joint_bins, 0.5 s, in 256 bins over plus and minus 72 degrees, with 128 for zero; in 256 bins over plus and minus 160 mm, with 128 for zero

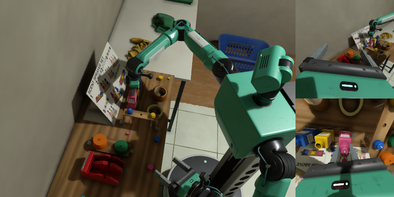R joints 58 79 -67 113 -99 84 -137, 476 -450 162, 0 1 -100, 16 99 1, 30. L joints 25 35 -1 136 -101 63 -29, 496 152 445, 52 -85 -13, -82 -44 -38, 110. Torso joints 720. Camera 766 530 1426, -23 -57 -79, -96 25 9

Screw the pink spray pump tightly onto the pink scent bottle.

128 128 128 128 128 128 128 0 128 128 128 128 128 128 128 255 128
